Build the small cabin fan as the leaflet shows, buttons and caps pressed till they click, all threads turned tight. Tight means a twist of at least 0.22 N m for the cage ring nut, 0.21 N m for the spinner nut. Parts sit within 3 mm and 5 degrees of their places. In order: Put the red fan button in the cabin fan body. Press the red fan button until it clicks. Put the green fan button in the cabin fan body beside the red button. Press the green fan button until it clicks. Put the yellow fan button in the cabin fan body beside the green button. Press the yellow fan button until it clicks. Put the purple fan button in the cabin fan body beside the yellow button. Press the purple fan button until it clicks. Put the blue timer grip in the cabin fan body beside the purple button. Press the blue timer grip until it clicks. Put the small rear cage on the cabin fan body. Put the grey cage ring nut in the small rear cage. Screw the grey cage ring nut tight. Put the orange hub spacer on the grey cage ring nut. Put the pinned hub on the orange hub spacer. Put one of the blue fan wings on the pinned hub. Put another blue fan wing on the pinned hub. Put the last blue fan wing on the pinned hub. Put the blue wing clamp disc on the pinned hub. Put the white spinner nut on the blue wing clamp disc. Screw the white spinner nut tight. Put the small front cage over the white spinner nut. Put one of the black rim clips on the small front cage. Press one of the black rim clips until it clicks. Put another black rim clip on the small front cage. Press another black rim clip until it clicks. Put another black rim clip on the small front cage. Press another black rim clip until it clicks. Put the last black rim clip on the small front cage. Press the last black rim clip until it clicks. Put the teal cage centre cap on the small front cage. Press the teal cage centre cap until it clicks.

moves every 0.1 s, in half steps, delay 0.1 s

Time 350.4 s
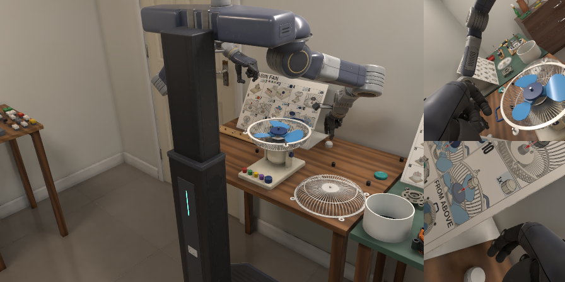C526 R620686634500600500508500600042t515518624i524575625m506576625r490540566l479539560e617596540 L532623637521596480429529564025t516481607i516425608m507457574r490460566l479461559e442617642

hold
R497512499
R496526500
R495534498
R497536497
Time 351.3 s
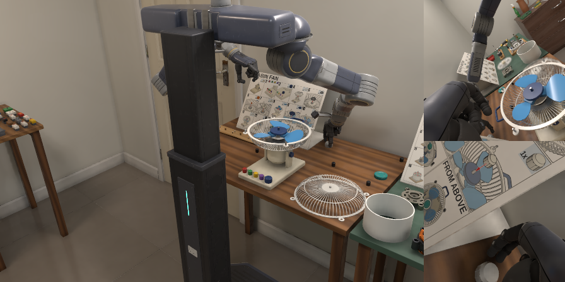C526 R619696634500600500508500600038t515520624i524573625m506573625r490540566l479539560e612605542 L532623637521596480429529564025t516481607i516425608m507457574r490460566l479461559e442617642

R499502498t500504500i500495500m500495500
Rt500504500i500495500m500495500
Rt500504500i500495500m500495500
Rt499504500i500495500m500495500
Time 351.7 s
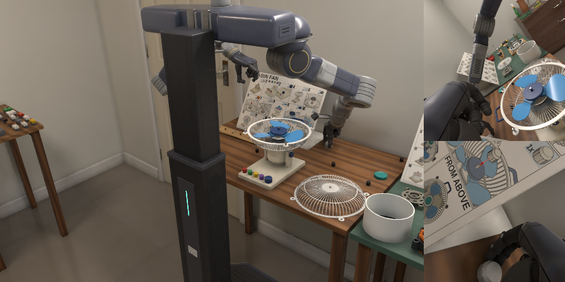C526 R620697634500600500508500600027t516525625i524567625m506567625r490540566l479539560e612605542 L532623637521596480429529564025t516481607i516425608m507457574r490460566l479461559e442617642

Rt499500500i500495500m500500499
Rt500504499i500498499m500498499
Rt501512497i499497498m500495498r500501498l500500498
Rt502518495i499495498m500492498r500500497l501500497
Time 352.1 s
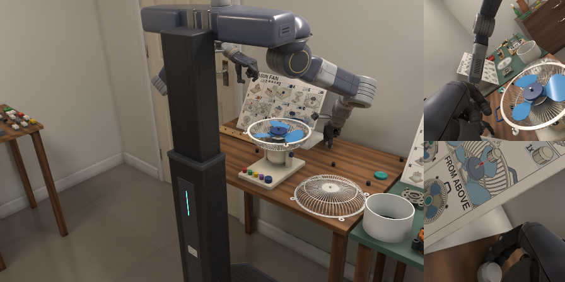C526 R620697634500600500508500600025t515525625i524564625m506566625r490540566l479539560e612605542 L532623637521596480429529564025t516481607i516425608m507457574r490460566l479461559e442617642

R499494498t502513497i499495499m500494498
R502478499500498500500t501512497i499494499m500493498r500500497l501500497
R509456500500496500500r500500497e515474495
R515432500500492500500t501512497l500500498e522462490
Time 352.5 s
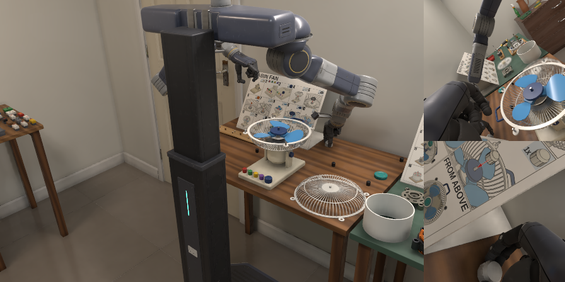C526 R620694634500600500507500600023t516527624i524564625m507566625r491540562l479539556e613602541 L532623637521596480429529564025t516481607i516425608m507457574r490460566l479461559e442617642

R518414496500488500500r499500497l500500498e524458481
R506400484500484500500e529450466
R487394471500482500500t501513497i499493498r500501497l500501498e530444454
R461400460500482500500t501514496m499492497r500501498l500501498e527440453
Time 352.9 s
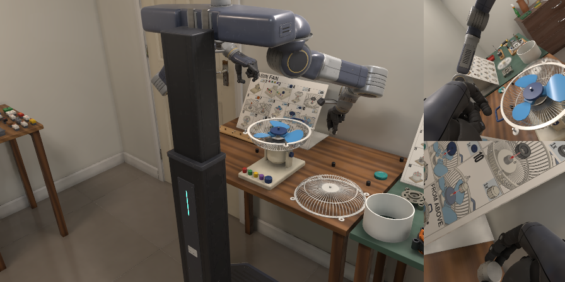C526 R622675633500600500497500600023t516527624i524564625m507566626r490540559l479539554e620591534 L532623637521596480429529564025t516481607i516425608m507457574r490460566l479461559e442617642

R437412456498480501500t501516496i499492498m499491497e520442452
R418428453498480501500t501517495r500501499l500501499e515448459
R408440455501480502500l500501499e510452467
R402450456501480502500r500501499
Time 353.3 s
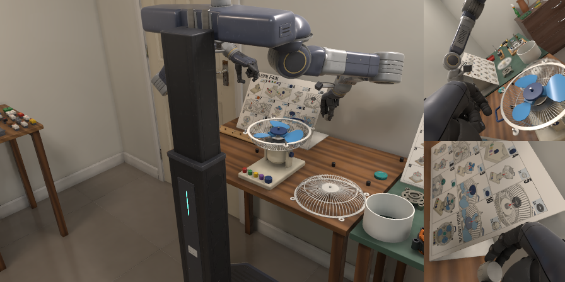C526 R606656622501600500480500598022t516527624i524564625m506566626r490541557l478541552e624578524 L532623637521596480429529564025t516481607i516425608m507457574r490460566l479461559e442617642

R397456456498478501500
R395462455498478501500e501470493
R395466455501478502500m500491496r499501499l500501499e500474496
R395472450501478502500e500480496
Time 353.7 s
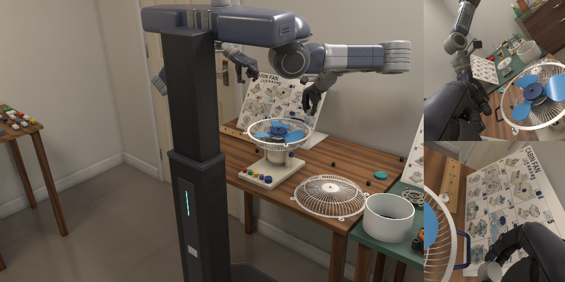C526 R586648613501600500466500594022t516527624i524564625m506566626r490542556l478541551e624571520 L532623637521596480429529564025t516481607i516425608m507457574r490460566l479461559e442617642

R399476448498478501500e501484502
R408482449498478501500e501492506
R419490450500480500500e501500506
R434498455500484500500e499508503
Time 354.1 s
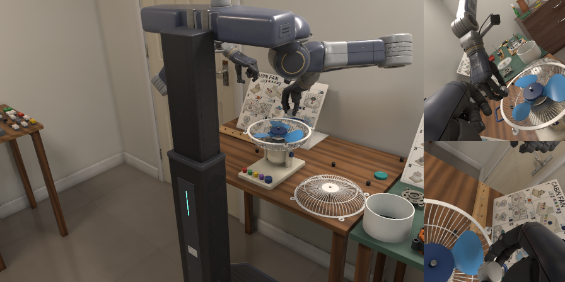C526 R563643600501600500450500586022t516527624i524564625m506566625r490542556l478542551e624568521 L532623637521596480429529564025t516481607i516425608m507457574r490460566l479461559e442617642

R449506459499486503500e500508500
R467514469499488503500
R482520479500492500500
R491514489
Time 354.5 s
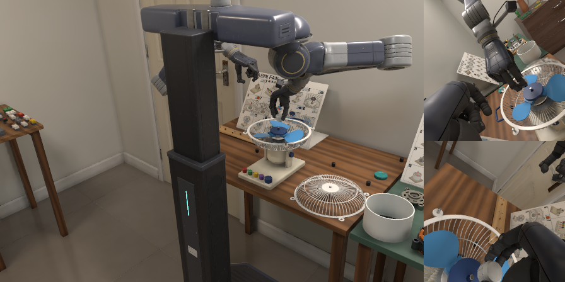C526 R556645594500600500443500582022t516527624i524564625m506566625r490542556l478542551e624571521 L532623637521596480429529564025t516481607i516425608m507457574r490460566l479461559e442617642

hold
hold
hold
R499510494498500501500
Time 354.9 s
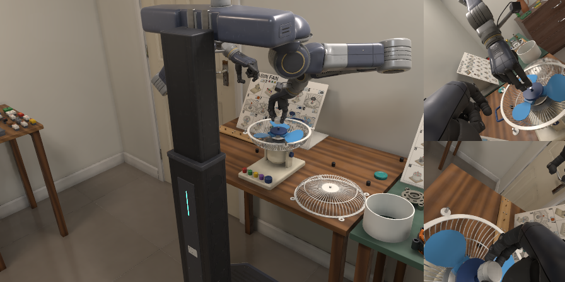C526 R555646593500600500442500581022t516527624i524564625m506566625r490542556l478542551e624572521 L532623637521596480429529564025t516481607i516425608m507457574r490460566l479461559e442617642

R500518489496500500500
R501518493
R500512500
R500510504
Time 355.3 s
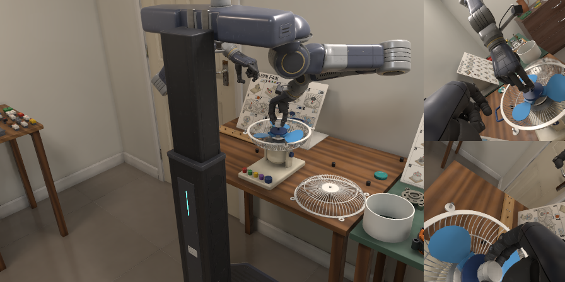C526 R556650592500600498442502581022t516527624i524564625m506566625r490542556l478542551e624574521 L532623637521596480429529564025t516481607i516425608m507457574r490460566l479461559e442617642

R500510504
R498510501
R497508497
R498506496
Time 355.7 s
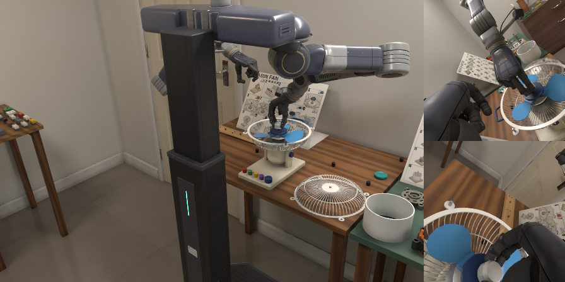C526 R556652593500600498442502581022t516527624i524564625m506566625r490542556l478542551e624576522 L532623637521596480429529564025t516481607i516425608m507457574r490460566l479461559e442617642

hold
hold
hold
hold
R499500498
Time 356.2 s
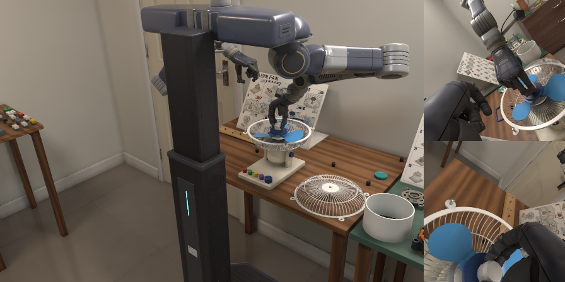C526 R556653593500600498442502581022t516527624i524564625m506566625r490542556l478542551e624576521 L532623637521596480429529564025t516481607i516425608m507457574r490460566l479461559e442617642

R499502498498500501500t500512497i499494498m500494498r500501500
Rt500504499i500498499m500498499r500501500
Rt500499500i500501500m500501500r500499500
Rt500498500i500502500m500502500r500499500
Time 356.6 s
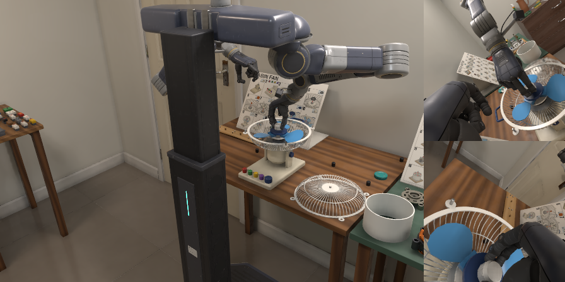C526 R556653593500600497442502581024t516526624i524565625m506566625r490543556l478542551e624576522 L532623637521596480429529564025t516481607i516425608m507457574r490460566l479461559e442617642

Rt500497500i500503500m500503500
Rt500496500i500504500m500504500
Rt500496500i500506500m500504500r500499502l500498504
Rt500498500r500499506l500499503
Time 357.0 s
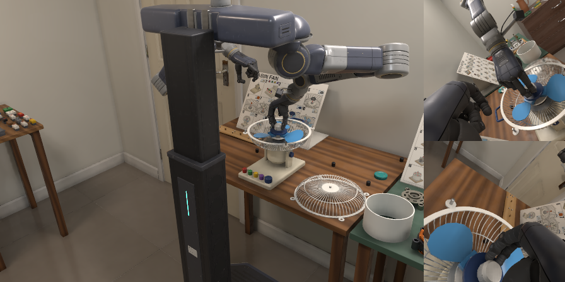C526 R556653593500600497442502581032t516523624i524569625m506570625r490542556l478542551e624576522 L532623637521596480429529564025t516481607i516425608m507457574r490460566l479461559e442617642

Rr500499505l501498505
Rl501499502
R499500498i499500500r500500505l500500502
R499504498504500500500l500500502
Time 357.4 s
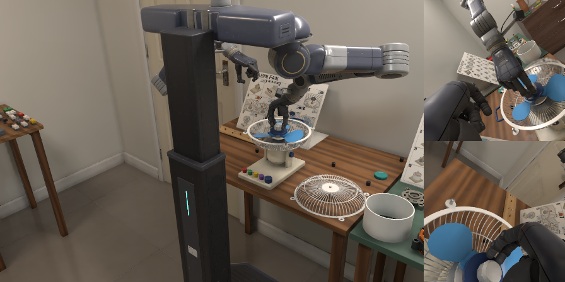C526 R556653593500600497442502581036t515521624i524572625m506572625r490540561l478540555e624576522 L532623637521596480429529564025t516481607i516425608m507457574r490460566l479461559e442617642

R499506503506500499500r500500504
R499504522
R498502540l501500502
R496500521t499502500
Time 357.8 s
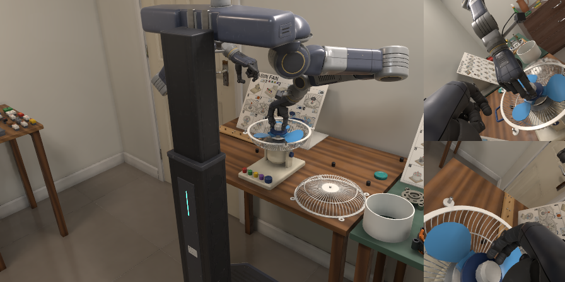C526 R556654597500600499442501582042t516515625i523572625m506572625r490540566l478540558e624578525 L532622637521596480429529564025t516481607i516425608m507457574r490460566l479461559e442617642

R492498492t499507500
R483498481t500509499l500499501
R474498481t501509499
R468498488t504509499
